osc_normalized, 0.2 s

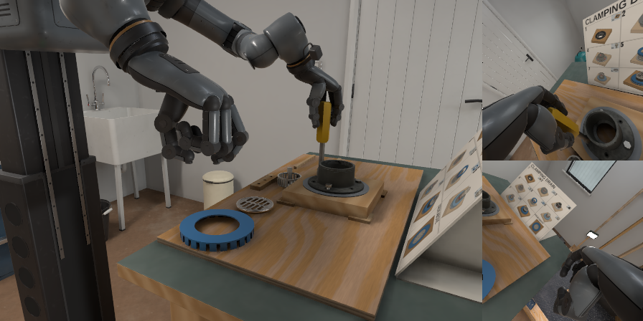R 481 -203 205, 1 0 -100, 99 16 1, 9, tips 17 29 107, 25 64 109, 6 44 75, -13 40 67. L 532 272 194, 2 0 -100, -55 -84 -1, 33, tips 17 -22 124, 26 -71 125, 6 -72 125, -13 -41 66. Base. Camera 690 -535 319, -41 87 -27, 91 42 0

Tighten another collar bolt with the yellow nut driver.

[0.000, 0.000, 0.000, 0.000, 0.000, 0.000, 0.81, 0.000, 0.000, 0.000, 0.000, 0.000, 0.000, 0.000, 0.000, 0.000, 0.000, 0.000, 0.000, 0.002, 0.002, 0.001, 0.005, 0.002, -0.005, 0.35, 0.005, -0.010, 0.001, 0.000, 0.013, 0.000, 0.000, 0.015, 0.000, 0.000, 0.000, 0.000, 0.000, 0.000, 0.000]
